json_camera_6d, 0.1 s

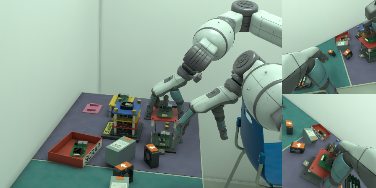R 91 80 1398, 2 91 41, -99 -3 12, 61, tips 22 2 153, 21 110 155, 9 56 78. L 187 127 1129, -5 93 36, 99 0 16, 119, tips 22 14 152, 30 -130 154, 6 -130 154. Camera 695, 5 -93 -36
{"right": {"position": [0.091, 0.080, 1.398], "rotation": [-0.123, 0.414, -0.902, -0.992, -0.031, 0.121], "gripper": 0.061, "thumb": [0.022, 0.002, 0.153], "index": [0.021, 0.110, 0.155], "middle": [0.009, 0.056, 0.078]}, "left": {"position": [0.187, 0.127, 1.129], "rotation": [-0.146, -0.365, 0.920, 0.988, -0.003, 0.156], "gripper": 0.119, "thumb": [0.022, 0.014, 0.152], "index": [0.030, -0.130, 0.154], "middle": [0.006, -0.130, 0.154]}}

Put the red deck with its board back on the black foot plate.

{"right": {"position": [0.090, 0.085, 1.400], "rotation": [-0.123, 0.414, -0.902, -0.992, -0.032, 0.121], "gripper": 0.046, "thumb": [0.022, 0.018, 0.154], "index": [0.023, 0.097, 0.155], "middle": [0.009, 0.056, 0.080]}, "left": {"position": [0.187, 0.127, 1.129], "rotation": [-0.146, -0.365, 0.920, 0.988, -0.003, 0.156], "gripper": 0.119, "thumb": [0.022, 0.014, 0.152], "index": [0.030, -0.130, 0.154], "middle": [0.006, -0.130, 0.154]}}
